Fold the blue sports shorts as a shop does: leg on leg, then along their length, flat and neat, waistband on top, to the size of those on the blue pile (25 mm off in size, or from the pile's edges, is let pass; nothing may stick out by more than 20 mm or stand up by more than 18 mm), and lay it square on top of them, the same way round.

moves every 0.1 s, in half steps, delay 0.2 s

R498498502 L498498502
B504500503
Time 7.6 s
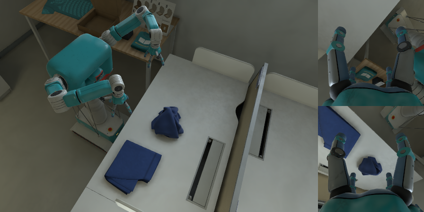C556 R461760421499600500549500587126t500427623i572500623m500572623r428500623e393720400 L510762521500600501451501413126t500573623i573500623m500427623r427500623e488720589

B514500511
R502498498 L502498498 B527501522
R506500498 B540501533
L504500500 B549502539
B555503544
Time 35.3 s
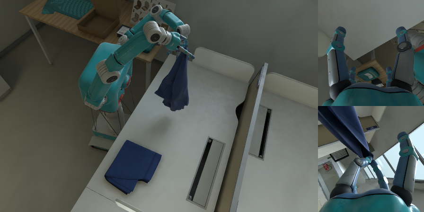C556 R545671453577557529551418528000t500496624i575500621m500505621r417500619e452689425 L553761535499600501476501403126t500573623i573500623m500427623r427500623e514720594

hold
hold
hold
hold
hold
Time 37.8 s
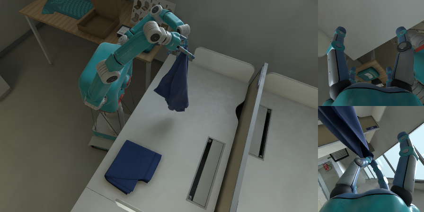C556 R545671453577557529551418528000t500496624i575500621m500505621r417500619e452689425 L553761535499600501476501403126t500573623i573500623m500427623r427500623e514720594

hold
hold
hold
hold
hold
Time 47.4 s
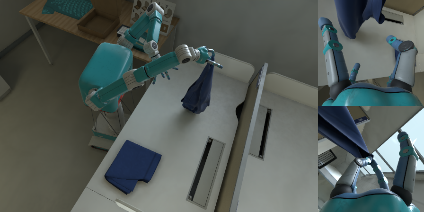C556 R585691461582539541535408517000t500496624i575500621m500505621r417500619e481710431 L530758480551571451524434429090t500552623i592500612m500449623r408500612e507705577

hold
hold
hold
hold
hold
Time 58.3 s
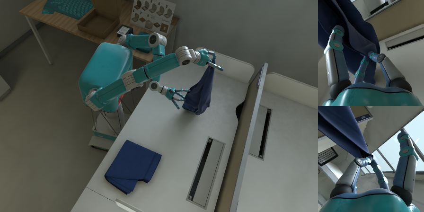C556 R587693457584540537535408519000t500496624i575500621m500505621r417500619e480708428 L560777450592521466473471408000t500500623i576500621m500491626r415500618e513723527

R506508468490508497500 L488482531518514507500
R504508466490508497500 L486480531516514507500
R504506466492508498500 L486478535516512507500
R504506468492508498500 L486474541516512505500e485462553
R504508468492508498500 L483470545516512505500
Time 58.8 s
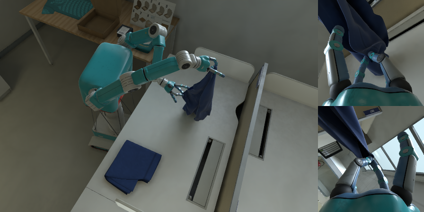C556 R589696446587541526535410525000t500496624i575500621m500505621r417500619e477706423 L556772458585533458461485409000t500500623i576500621m500491626r415500618e512712542

R502508468492508498500 L481468549516512507500
R504506468492508498500 L483466549516514507500
R504506470492506498500 L487462547516514507500
R504506470492506498500 L492460544516512505500e467468558
R504506470492508498500 L496458536516512505500
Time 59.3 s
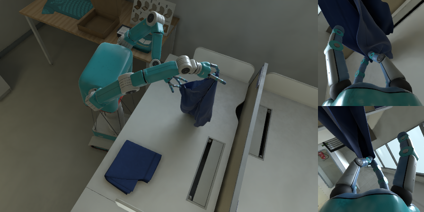C556 R591699437590541517535411529000t500496623i575500621m500505621r417500619e476705420 L552765471577544454450496413000t500500623i576500621m500491626r415500618e506703560

R502504472492508498500 L500456528514512505500
R503506474492506498500 L505454526514510505500e484490543
R503506474494506498500 L507450526514510505500e492498544
R503506474494506498500 L507448524512512507500
R501504478492506500500 L507444524512512505500
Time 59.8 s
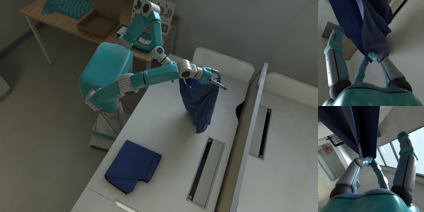C556 R592702429591540508535412533000t500496623i575500621m500505621r417500619e475705418 L552754480569554453441505419000t500500623i576500621m500491627r415500618e500698572

R501504476492506500500 L505442522514510505500
R503504476494506498500 L503442518514510505500
R503506474494506498500 L503442514514510503500
R503506474492506498500 L503444510514512503500
R503504474492506498500 L502444506514512505500
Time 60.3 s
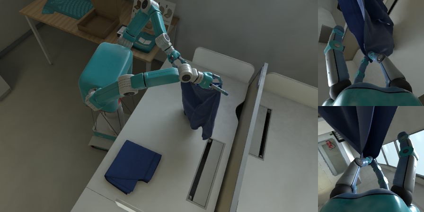C556 R594705422592539501536414536000t500496623i575500621m500505621r417500619e475705418 L554739485561563453433510426000t500500623i576500621m500491626r415500618e499699579

R504506472492506498500 L502446502514512505500
R504508470492508498500 L506446496514512505500
R504508468492508498500 L510446493516512505500
R504506468492508498500 L515446491516514505500
R504508468492508498500 L519448489516514505500e507500446
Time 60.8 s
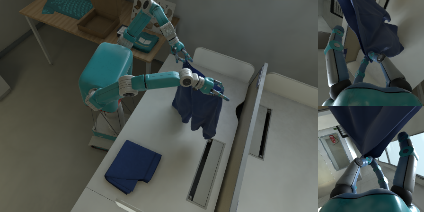C556 R596708413593537492537416540000t500496623i575500621m500505621r417500619e476706417 L556725486553572456425516436000t500500623i576500621m500491626r415500618e501700575

R504508472492506500500 L521452489514512505500
R503506474492506500500 L517456489512510503500
R503502478494506498500 L515464491510508503500
R501500486 L508472494506506502500
R498498492 L502484498
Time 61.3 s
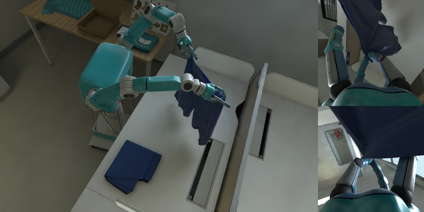C556 R597710406592535485538418543000t500496623i575500621m500505621r417500619e477707416 L561714483545580460418519447000t500500623i576500621m500491626r415500618e503700562

L498492502502500498500
R498496500498500500500 L500496504
hold
hold
hold
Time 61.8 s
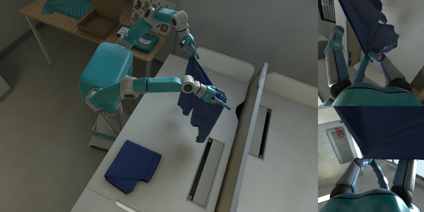C556 R598711404592534483538419544000t500496623i575500621m500505621r417500619e478708416 L563711482543582462416521450000t500500623i576500621m500491626r415500618e504701556

hold
hold
hold
hold
hold
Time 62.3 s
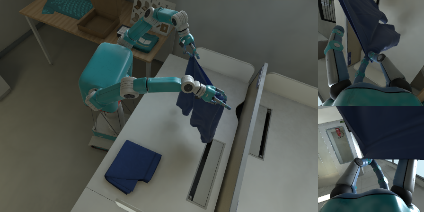C556 R598711404592534483538419544000t500496623i575500621m500505621r417500619e478708416 L563711482543582462416520450000t500499623i576500621m500491627r415500618e504701556

hold
hold
hold
hold
hold
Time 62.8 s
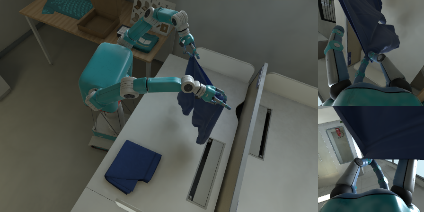C556 R598711404592534483538419544000t500496623i575500621m500505621r417500619e478708416 L563711482543582462416520450000t500499623i576500621m500491627r415500618e504701556

hold
hold
hold
hold
hold
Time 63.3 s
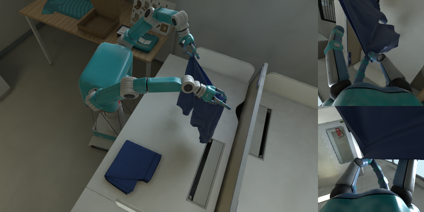C556 R598711404592534483538419544000t500496623i575500621m500505621r417500619e478708416 L563711482543582462416520450000t500499623i576500621m500491627r415500618e504701556

hold
hold
hold
hold
hold
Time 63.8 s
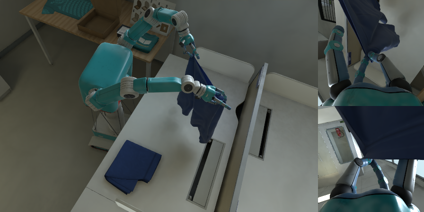C556 R598711404592534483538419544000t500496623i575500621m500505621r417500619e478708416 L563711482543582462416520450000t500499623i576500621m500491627r415500618e504701556

hold
hold
hold
hold
hold
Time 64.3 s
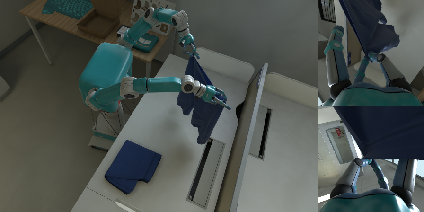C556 R598711404592534483538419544000t500496623i575500621m500505621r417500619e478708416 L563711482543582462416520450000t500499623i576500621m500491627r415500618e504701556

hold
hold
hold
hold
hold
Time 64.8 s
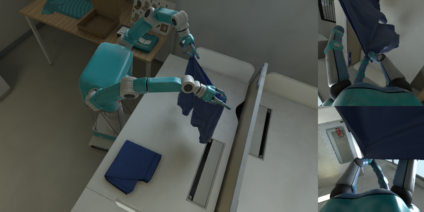C556 R598711404592534483538419544000t500496623i575500621m500505621r417500619e478708416 L563711482543582462416520450000t500499623i576500621m500491627r415500618e504701556

hold
hold
hold
hold
hold
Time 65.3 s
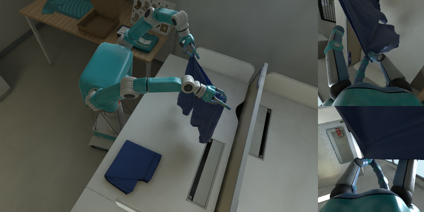C556 R598711404592534483538419544000t500496623i575500621m500505621r417500619e478708416 L563711482543582462416520450000t500499623i576500621m500491627r415500618e504701556

hold
hold
hold
hold
hold
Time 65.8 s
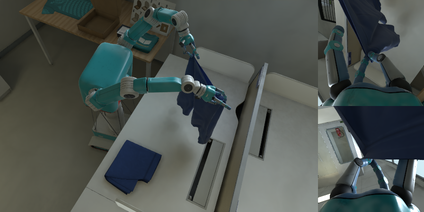C556 R598711404592534483538419544000t500496623i575500621m500505621r417500619e478708416 L563711482543582462416520450000t500499623i576500621m500491627r415500618e504701556

B500500507
B500500519
R498496504 B500500534
L496494506 B500501545
B500503554
R502498500 B500505563
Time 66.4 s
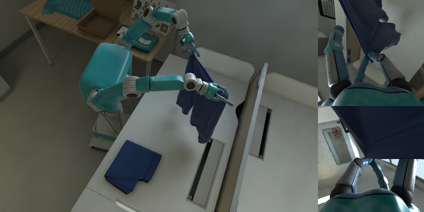C556 R604711415593534489535419547000t500496623i575500621m500505621r417500619e485708420 L563711491545582465420521444000t500500623i576500621m500491627r415500618e498701562

R502498502 L500498502 B500507569
L498496504 B500509570
R498496500 B500512570
L498496500 B501515569
B502517566
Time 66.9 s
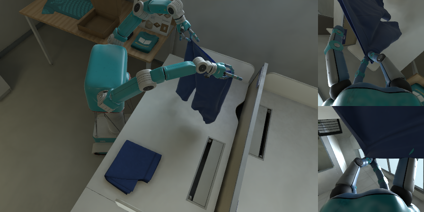C556 R619711459593534513522419554000t500496623i575500621m500505621r417500619e503708434 L561711522553582477436520426000t500499623i576500621m500491627r415500618e480701575

B503520556
Lt500470471 B503523544
B503525531
R498496496 B502527518
L496496496 B501528507
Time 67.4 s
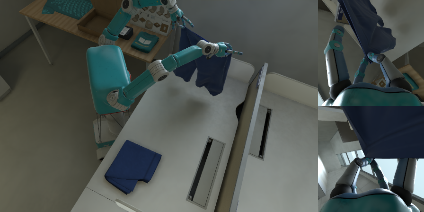C556 R624711499588534532510419558000t500496623i575500621m500505621r417500619e515708448 L554711548556582489454520414000t500498622i576500621m500490627r415500618e465701582

R494492494 L494494494t500471472
hold
L500496500498500500500
hold
hold
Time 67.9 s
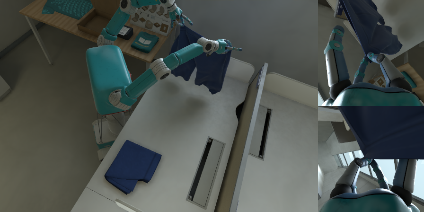C556 R625711504587534535509419558000t500496623i575500621m500505621r417500619e517708450 L553711551557582490456520413000t500498622i576500621m500490627r415500618e464701582

R496494498
hold
hold
hold
B500500500
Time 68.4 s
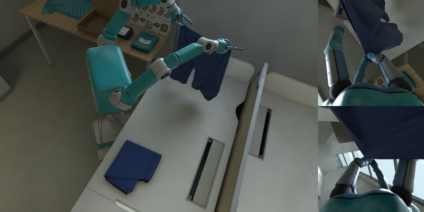C556 R625711505587534535508419558000t500496623i575500621m500505621r417500619e517708450 L553711552557582490456520412000t500497622i576500621m500489627r415500618e463701582

hold
L500498502
hold
hold
hold
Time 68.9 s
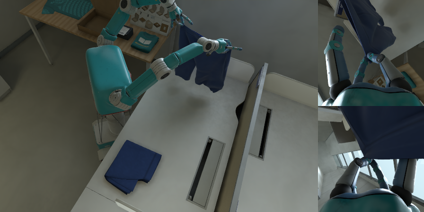C556 R625711505587534535508419558000t500496623i575500621m500505621r417500619e517708450 L553711552557582490456520412000t500497621i576500621m500489627r415500618e463701582

hold
L498496500
hold
hold
hold
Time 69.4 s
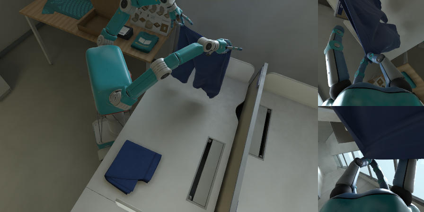C556 R625711505587534535508419558000t500496623i575500621m500505621r417500619e517708450 L553711552557582490456520412000t500497621i576500621m500489627r415500618e463701582

hold
hold
hold
hold
hold
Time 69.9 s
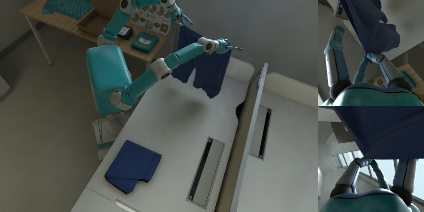C556 R625711505587534535508419558000t500496623i575500621m500505621r417500619e517708450 L553711552557582490456520412000t500497621i576500621m500489627r415500618e463701582

hold
hold
hold
hold
hold
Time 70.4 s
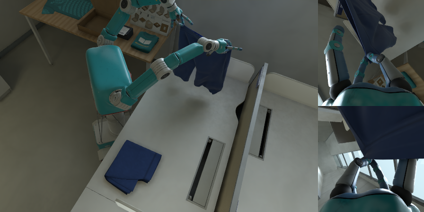C556 R625711505587534535508419558000t500496623i575500621m500505621r417500619e517708450 L553711552557582490456520412000t500496621i576500621m500489627r415500618e464701582

hold
hold
hold
hold
hold
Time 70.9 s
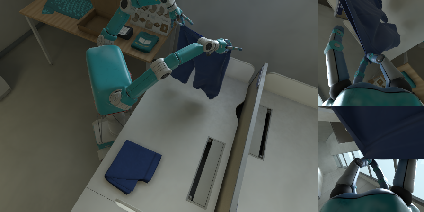C556 R625711505587534535508419558000t500496623i575500621m500505621r417500619e517708450 L553711552557582490456520412000t500496621i576500621m500489627r415500618e463701582

hold
hold
hold
hold
hold
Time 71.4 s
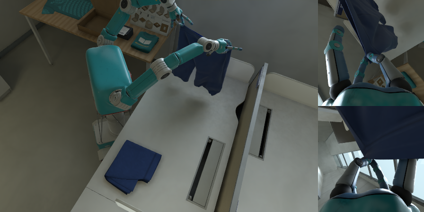C556 R625711505587534535508419558000t500496623i575500621m500505621r417500619e517708450 L553711552557582490456520412000t500496621i576500621m500489627r415500618e463701582

hold
hold
hold
hold
hold
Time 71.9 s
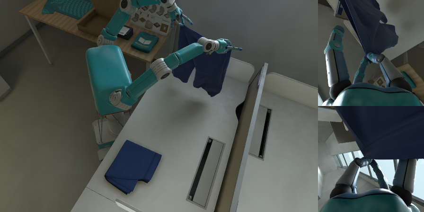C556 R625711505587534535508419558000t500496623i575500621m500505621r417500619e517708450 L553711552557582490456520412000t500496621i576500621m500489627r415500618e463701582

hold
hold
hold
hold
hold
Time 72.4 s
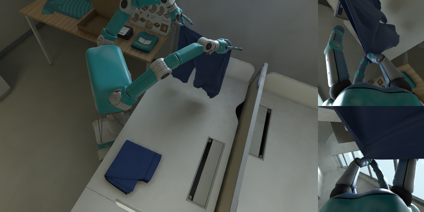C556 R625711505587534535508419558000t500496623i575500621m500505621r417500619e517708450 L553711552557582490456520412000t500496621i576500621m500489627r415500618e463701582

hold
hold
hold
hold
hold
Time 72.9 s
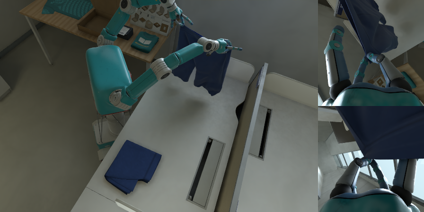C556 R625711505587534535508419558000t500496623i575500621m500505621r417500619e517708450 L553711552557582490456520412000t500496621i576500621m500489627r415500618e463701582

hold
hold
hold
hold
hold
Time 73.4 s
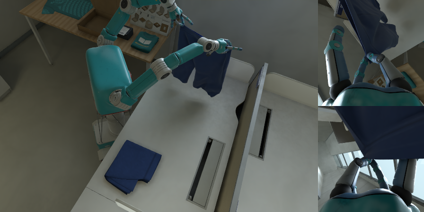C556 R625711505587534535508419558000t500496623i575500621m500505621r417500619e517708450 L553711552557582490456520412000t500496621i576500621m500489627r415500618e463701582

hold
hold
hold
hold
hold
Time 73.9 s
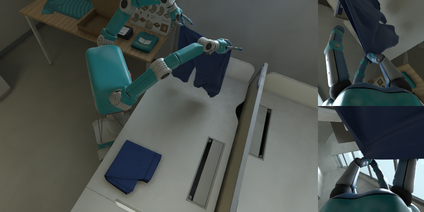C556 R625711505587534535508419558000t500496623i575500621m500505621r417500619e517708450 L553711552557582490456520412000t500496621i576500621m500489627r415500618e463701582

hold
hold
hold
hold
hold
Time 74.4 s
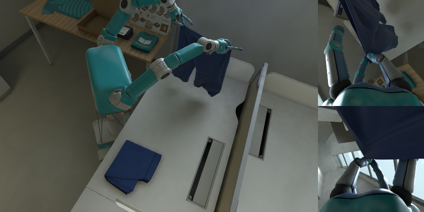C556 R625711505587534535508419558000t500496623i575500621m500505621r417500619e517708450 L553711552557582490456520412000t500496621i576500621m500489627r415500618e463701582

hold
hold
hold
hold
hold
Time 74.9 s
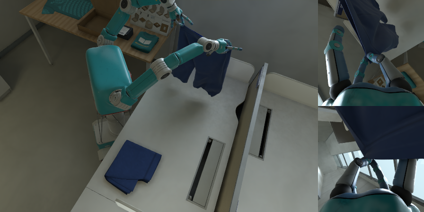C556 R625711505587534535508419558000t500496623i575500621m500505621r417500619e517708450 L553711552557582490456520412000t500496621i576500621m500489627r415500618e464701582

hold
hold
hold
hold
hold
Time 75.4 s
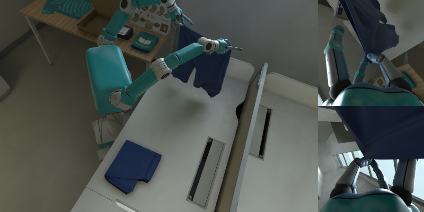C556 R625711505587534535508419558000t500496623i575500621m500505621r417500619e517708450 L553711552557582490456520412000t500496621i576500621m500489627r415500618e464701582

hold
hold
hold
hold
hold
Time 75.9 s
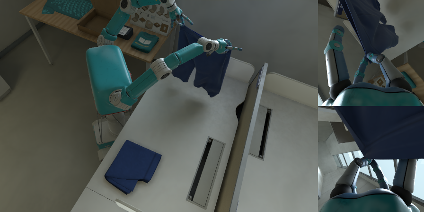C556 R625711505587534535508419558000t500496623i575500621m500505621r417500619e517708450 L553711552557582490456520412000t500496621i576500621m500489627r415500618e464701582

R494500502496498500500 L492500500
R490504503492496498500 L486504501
R484508505488496497500 L480510503
R482514505482494497500 L476514499500500502500
R482520505480492497500 L472520496
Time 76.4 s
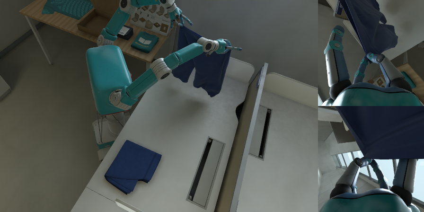C556 R624712505587535536507421561000t500496623i575500621m500505621r417500619e516706450 L552713552557582490456520412000t500496621i576500621m500489627r415500618e461701585

R484524501478490497500 L472524492502498504500
R484528499478490497500 L473526488
R486530495478490497500i500500501 L475528483500500502500
R489532489478492499500 L477532477498500504500
R489534481480494503500 L479534475498500508500
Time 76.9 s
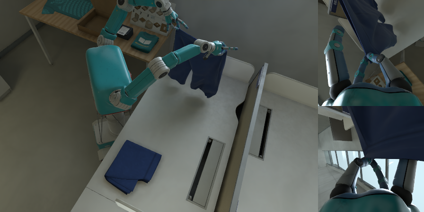C556 R619720507585540535499434575000t500497623i576500621m500505621r417500619e513704447 L545720550555583491457519412000t500496621i576500621m500489627r415500618e457700590

R486540469482496507500 L480538469495502510500
R480544459482496507500 L476544463495502510500
R477546455482496507500 L472544458494502508500e500498498
R475544450483496509500 L472544458493502510500
R477544451485498511500 L474544460496502508500
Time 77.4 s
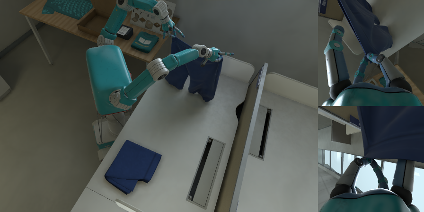C556 R615731500581550532497449586000t500497623i576500622m500505621r417500619e512701440 L540732541549586487454513412000t500496621i576500621m500489627r415500618e457700591

R479544455487498511500 L474544460496502508500
R478544459489500511500 L474544460498502508500
R478542457491500512500 L474542460498502506500
R478542457493500512500 L474542460496502506500
R478542459493500512500e509512454 L474542460496500506500e507498486
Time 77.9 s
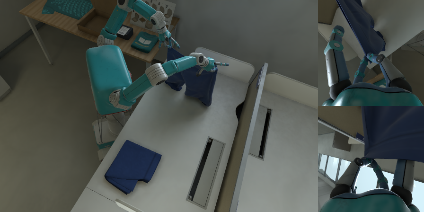C556 R609743490575560528500458591000t500497623i576500622m500505621r417500619e511700432 L534743531543589483452507412000t500496621i576500621m500489627r415500618e459701590

R478542459493502512500e515518447 L476544461498500506500e507496480
R480542457493502512500e515522445 L478544461498502506500
R478542457493500514500e515524447 L474542460496502506500
R476540459493500514500e513528447 L474540460
R476540457495502512500e513530447 L474540458496502504500
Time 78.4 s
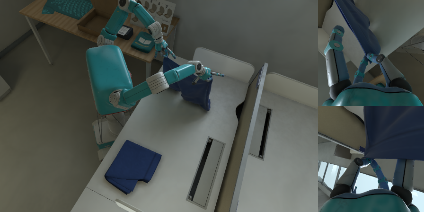C556 R602757477567570523506464593000t500497623i575500622m500505621r417500619e513704417 L527757519538590480451501413000t500496621i576500621m500488627r415500618e461701586

R477540455495504512500e511534447 L474542456496502504500
R476538457495504512500e511536449 L474540458496500504500
R476538459495502512500e509538450 L474538458496500504500
R478534461495502510500e506534456 L476536461496502504500
R480530465495502510500e504528464 L478532465t500473474
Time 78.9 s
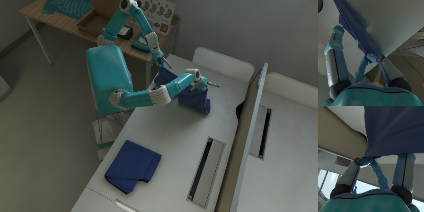C556 R596768466560578518512469594000t500497623i575500622m500505621r417500619e516713403 L521769508535591476451496413000t500496621i576500621m500488627r415500618e464701579

R483522473498502508500e502522472 L483522473498502502500
R487516479498500506500e501516480 L487514481
R493506490 L490506491
hold
L496498500
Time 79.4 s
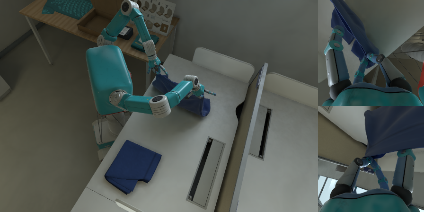C556 R592776458554583515515473595000t500497623i575500622m500505621r417500619e517718396 L517776501533591474449493414000t500496621i576500621m500488627r415500618e466700574

L498498500
hold
hold
hold
hold
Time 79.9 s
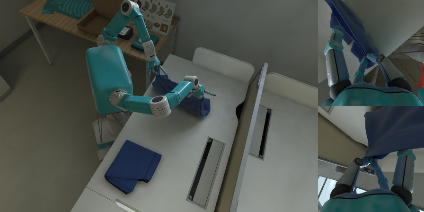C556 R592776458554583515515473595000t500497623i575500622m500505621r417500619e517718396 L517776501533591474449493414000t500496621i576500621m500488627r415500618e466701574

hold
hold
hold
hold
hold
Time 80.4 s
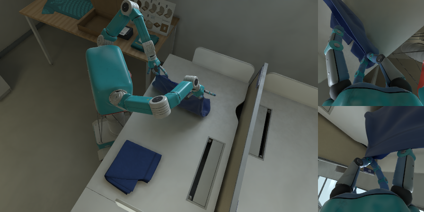C556 R592776458554583515515473595000t500497623i575500622m500505621r417500619e517718396 L517776501533591474449493414000t500496621i576500621m500488627r415500618e466701574

hold
Lt500472473
hold
hold
hold
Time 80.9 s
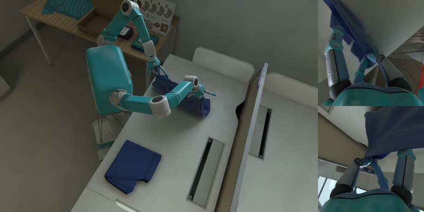C556 R592776458554583515515473595000t500497623i575500622m500505621r417500619e517718396 L517776501533591474449493414000t500496621i576500621m500488627r415500618e466701574

hold
hold
hold
hold
hold
